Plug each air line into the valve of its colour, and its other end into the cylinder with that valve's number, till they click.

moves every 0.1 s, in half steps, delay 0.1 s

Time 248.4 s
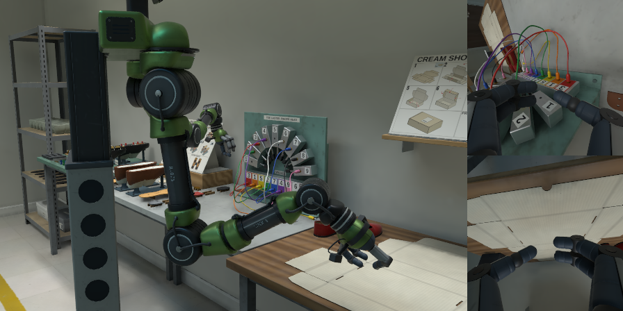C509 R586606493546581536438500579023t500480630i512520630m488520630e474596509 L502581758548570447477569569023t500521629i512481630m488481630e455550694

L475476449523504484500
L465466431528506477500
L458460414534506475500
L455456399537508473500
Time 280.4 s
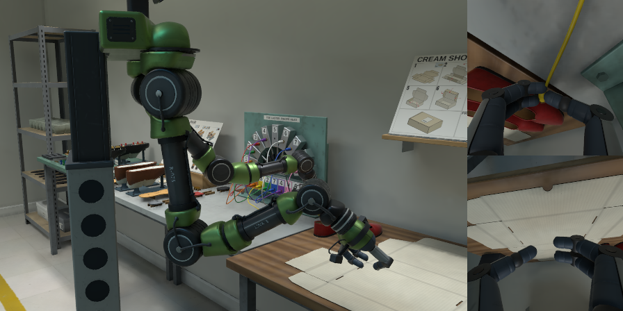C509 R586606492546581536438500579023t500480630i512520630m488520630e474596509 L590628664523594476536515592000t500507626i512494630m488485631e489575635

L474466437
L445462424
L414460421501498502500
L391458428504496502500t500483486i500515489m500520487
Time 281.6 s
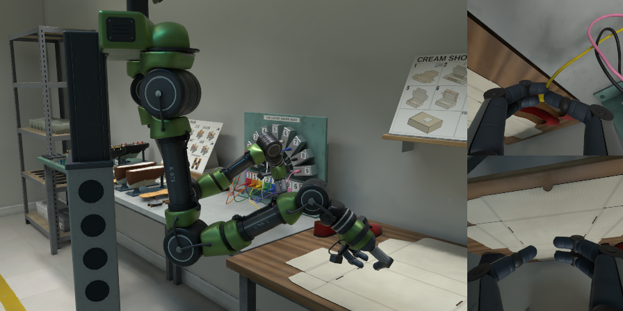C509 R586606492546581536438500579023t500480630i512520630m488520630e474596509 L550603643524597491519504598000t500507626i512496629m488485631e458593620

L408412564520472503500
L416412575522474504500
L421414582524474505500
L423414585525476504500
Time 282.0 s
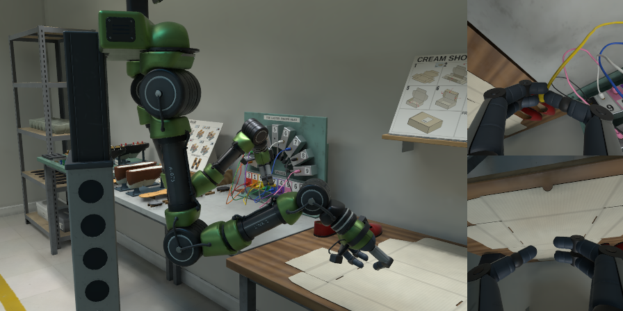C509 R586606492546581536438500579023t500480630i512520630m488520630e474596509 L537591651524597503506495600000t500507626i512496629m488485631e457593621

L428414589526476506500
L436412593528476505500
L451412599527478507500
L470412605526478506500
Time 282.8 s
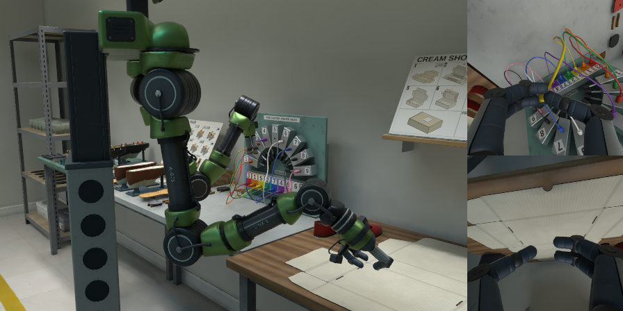C509 R586606492546581536438500579023t500480630i512520630m488520630e474596509 L523564682514593534482469593000t500507625i512496629m488485631e470587630

L558428608505466504500t500485489i500512492m500519489
L562436610500464503500t500484488i500513491m500520488
L564450609494460502500t500482485i500514489m500522486
L562470606491458501500t500480482i500516487m500524484
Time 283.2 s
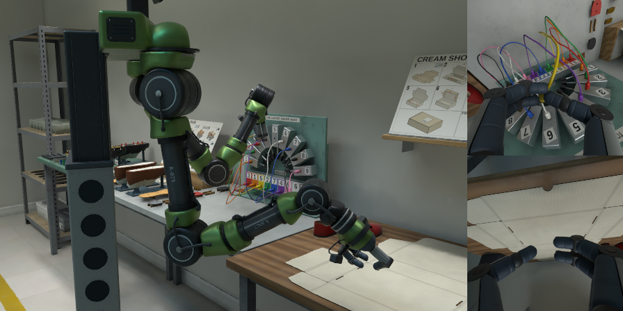C509 R586606492546581536438500579023t500480630i512520630m488520630e474596509 L533552702504592539465465587000t500507626i512496629m488485631e490572644

L549504593488460501500t500479481i500517486
L534534574487466499500
L520552552m500525484
L510554535
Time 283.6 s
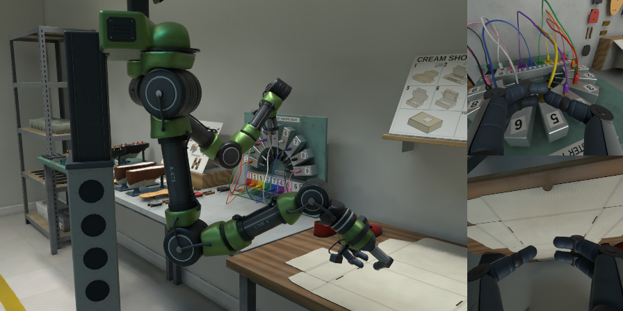C509 R586606492546581536438500579023t500480630i512520630m488520630e474596509 L541551715496594534449469580000t500507626i512496629m488485632e496562651

L504540522t500480483i500516487m500524484
L501526512t500482486i500514489m500521486
L499512506t500485489i500512491m500519488
hold
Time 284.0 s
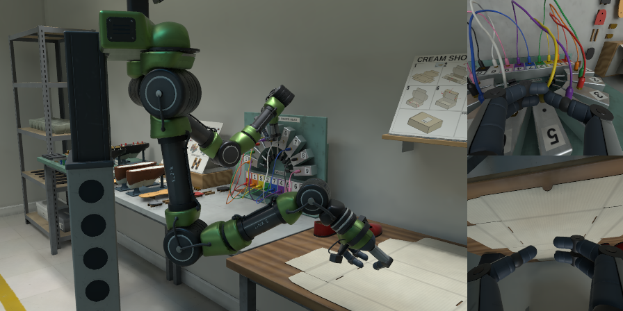C509 R586606492546581536438500579023t500480630i512520630m488520630e474596509 L542559720495595531445471579000t500507626i512496629m488485632e495562653

hold
hold
hold
L493490490
L487480482
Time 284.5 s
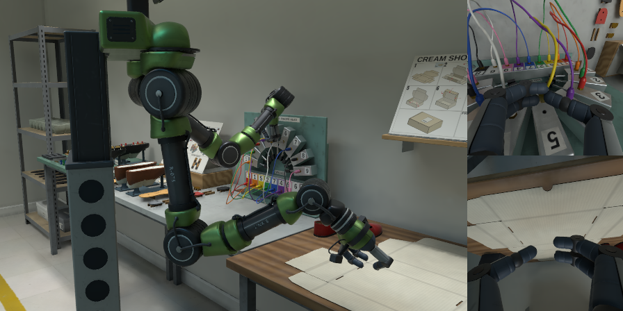C509 R586606492546581536438500579023t500480630i512520630m488520630e474596509 L542560720495595532445471579000t500507626i512496629m488485632e494563653

L481466470
L474454460
L463452445
L454460437503502500500
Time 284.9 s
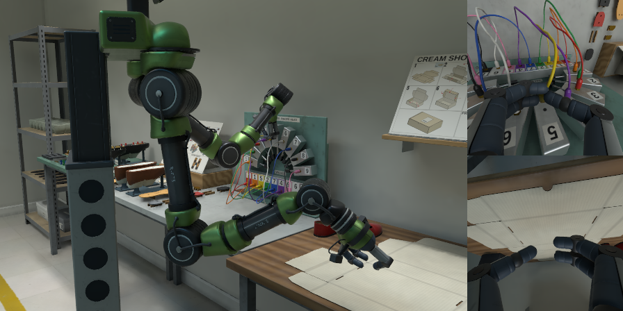C509 R586606492546581536438500579023t500480630i512520630m488520630e474596509 L540555716495595532445471579000t500507626i512496629m488485632e495563652

L454476437510510503500
L460492445515520504500t500482487i500514490m500521487
L465506451521528505500t500480484i500516488m500523485
L467514455521532505500t500483487i500513490m500521487
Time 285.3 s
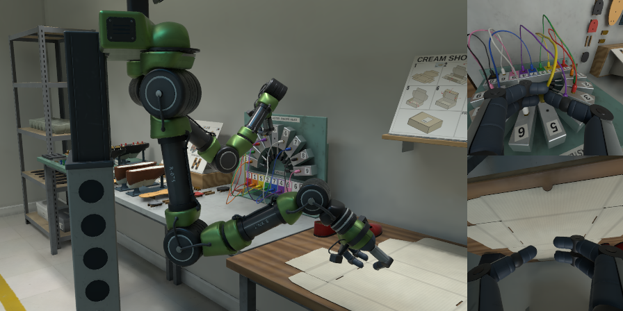C509 R586606492546581536438500579023t500480630i512520630m488520630e474596509 L534551707496593536449467580000t500507626i512496629m488485632e493568647

L464520454521534505500t500485488i500512491m500519488
L461526449516534506500
L456536443512536506500
L453546435504536505500
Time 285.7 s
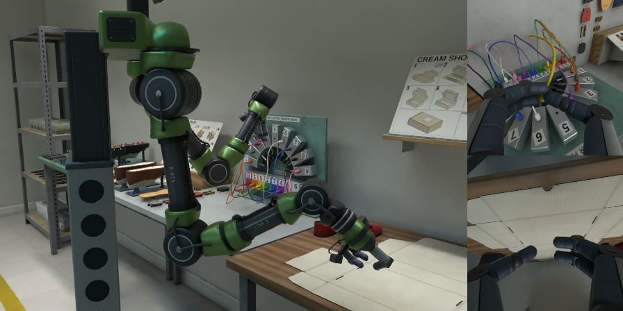C509 R586606492546581536438500579023t500480630i512520630m488520630e474596509 L529553700501589546465457583000t500507626i512496629m488485632e484578638

L451556432494534505500
L451564432481530504500
L457568437472524503500
L462568444467520502500t500483487i500513490m500520487
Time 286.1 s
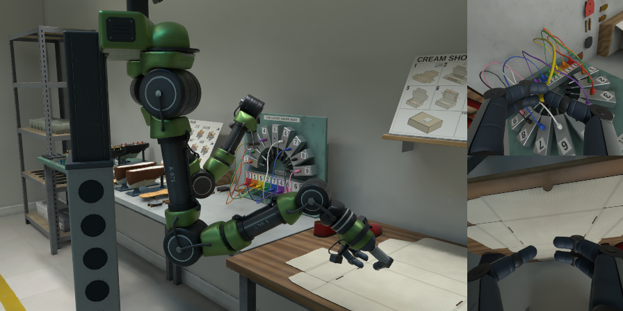C509 R586606492546581536438500579023t500480630i512520630m488520630e474596509 L522562689508589544483457589000t500507626i512496629m488485632e470587631

L469568451464516501500
L473570455463514500500t500484488i500512491m500519488
L478572459462514498500
L482574461462514495500
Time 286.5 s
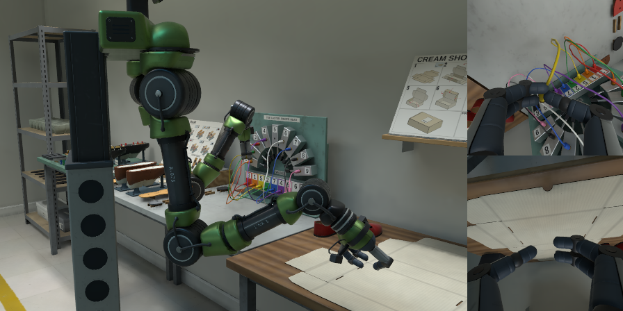C509 R586606492546581536438500579023t500480630i512520630m488520630e474596509 L516575679511597524493477597000t500507626i512496629m488485632e459591628

L484580464464518494500
L487586465467520495500
L490592465469524495500
L494598467473528493500
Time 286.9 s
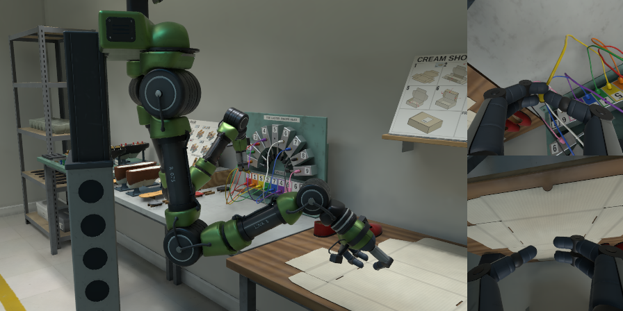C509 R586606492546581536438500579023t500480630i512520630m488520630e474596509 L514588673515599503503496600000t500507626i512496629m488485632e449594626

L497604465477532492500
L498606467481534491500
L500608466487534492500t500482486i500514489m500521486
L500608466489534491500t500480484i500516488m500523485
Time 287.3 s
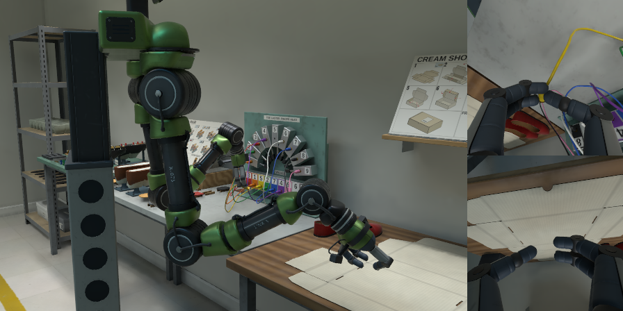C509 R586606492546581536438500579023t500480630i512520630m488520630e474596509 L514602668517598489518508598000t500507626i512496629m488485632e440596621

L500610466490532490500t500479481i500518486m500525483
L500608466490528490500
L500596473490522490500
L500582480490514493500
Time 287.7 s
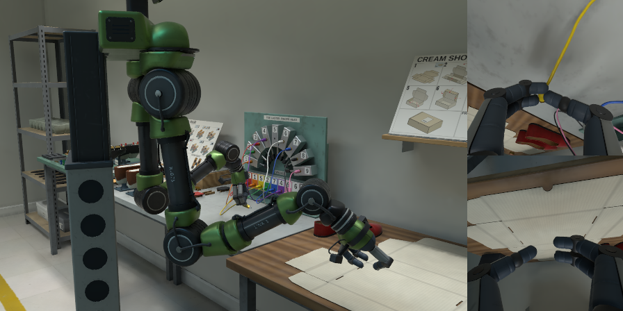C509 R586606492546581536438500579023t500480630i512520630m488520630e474596509 L515620663519596480536512593000t500506626i512496629m488485632e430596615

L499564488493508493500
L498548494t500481484i500516488m500523485
L496532498499502498500t500483487i500513490m500521487
L497518500t500485489i500512491m500519488
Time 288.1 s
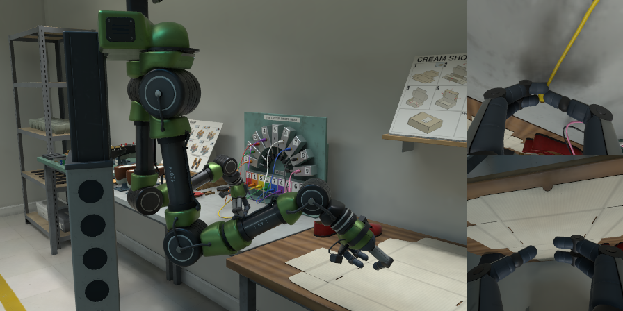C509 R586606492546581536438500579023t500480630i512520630m488520630e474596509 L515631660521594474542515590000t500506626i512496629m488485632e426596612

hold
L498502501
hold
hold
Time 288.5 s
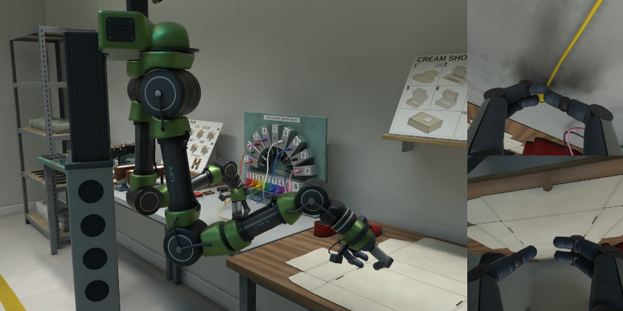C509 R586606492546581536438500579023t500480630i512520630m488520630e474596509 L515634660520594474542515589000t500507626i512496629m488485632e425596612

L498502501t500487490i500510492m500517489
Lt500497497i500500497m500509494
Lt500509502i500489500m500500498
Lt500513503i500486501m500496499
Lt500513503i500486501m500493500
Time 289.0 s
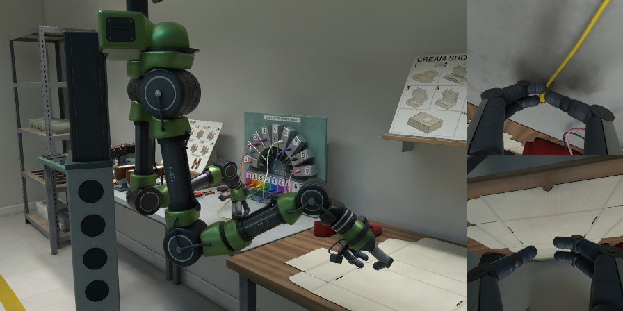C509 R586606492546581536438500579023t500480630i512520630m488520630e474596509 L515634660520595474542515589003t500509627i512492629m488487630e425596612

Lt500508502i500492501m500495501
Lt500503501i500497501
hold
Li500501500
Lt500499500
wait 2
L504500495500498500500
L510504490500496500500
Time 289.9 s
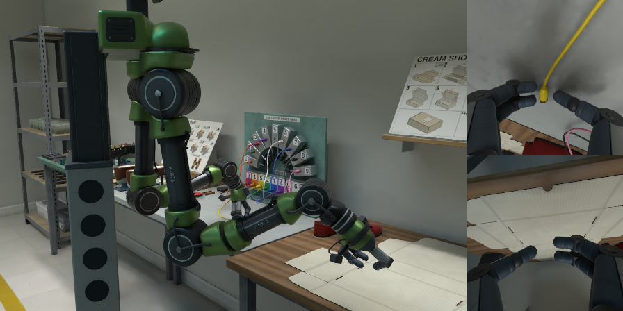C509 R586606492546581536438500579023t500480630i512520630m488520630e474596509 L515634660520595474542515589022t500520630i512481630m488481631e425596612

L510508490
L507512493
L502512496
L499510498
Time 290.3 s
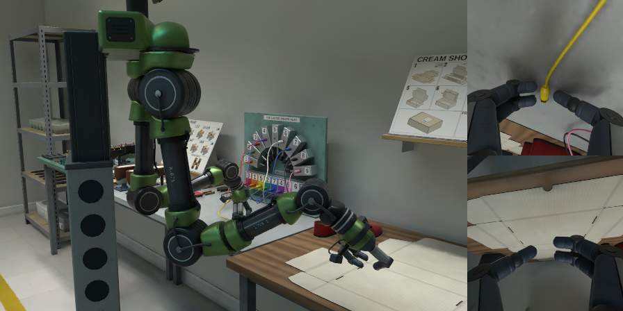C509 R586606492546581536438500579023t500480630i512520630m488520630e474596509 L516635659521595475541515590022t500520629i512481630m488481631e425596612

hold
Lt500501501
Lt500502501
Lt500502502
hold
Lt500503503
Lt500497502i500505500m500505500
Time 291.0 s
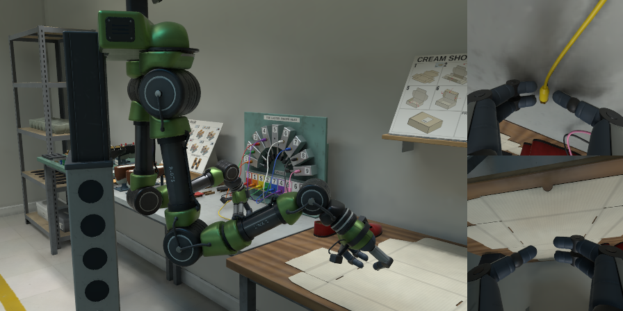C509 R586606492546581536438500579023t500480630i512520630m488520630e474596509 L517636659521595475541514590021t500519628i512481630m488481631e425596612

Lt500497501
Lt500496501i500505500m500505500
Lt500496501i500505500m500505500
Lt500496501i500505500m500505500
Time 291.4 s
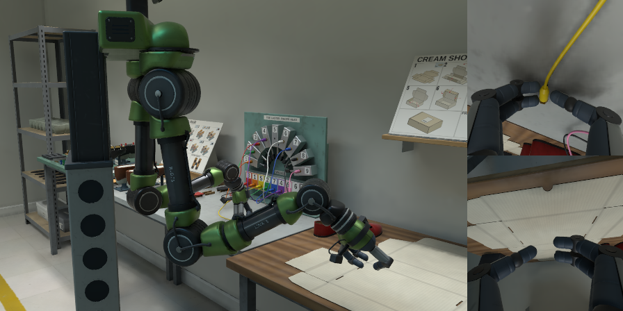C509 R586606492546581536438500579023t500480630i512520630m488520630e474596509 L517636659521595475541515590012t500515628i512485630m488486631e425596612

L496506498t500499501i500505500m500505500
Lt500496498i500504498m500504498
L497506500t500486490i500512493m500512492
L497504500t500477480i500518487m500519486
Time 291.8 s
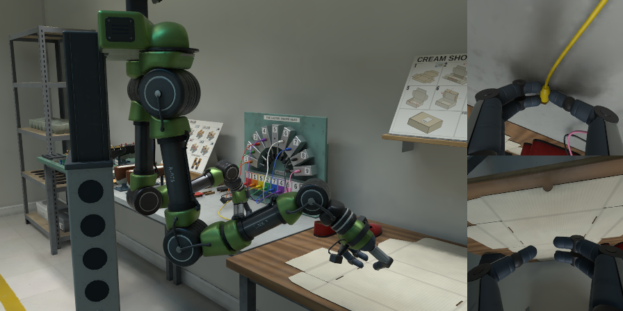C509 R586606492546581536438500579023t500480630i512520630m488520630e474596509 L516636659521595475541515590008t500513628i512488631m488488631e425596612

Lt500477479i500520486m500521485
L497496500t500479482i500521486
L497488500
L497478500t500480485i500520487m500521486
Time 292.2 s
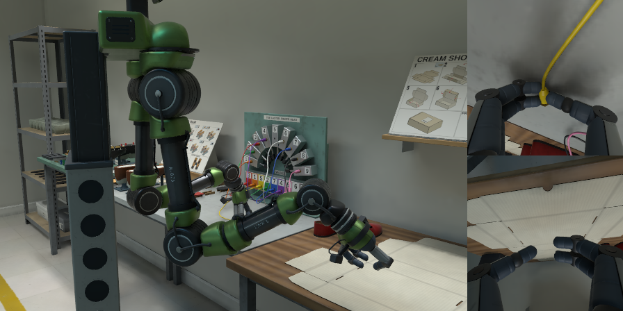C509 R586606492546581536438500579023t500480630i512520630m488520630e474596509 L516636659520595475541515590004t500509625i512488630m488488630e425596612

L498468501t500483488i500518489m500518488
L498464501t500485491i500516491m500516490
L498466501
L497474500
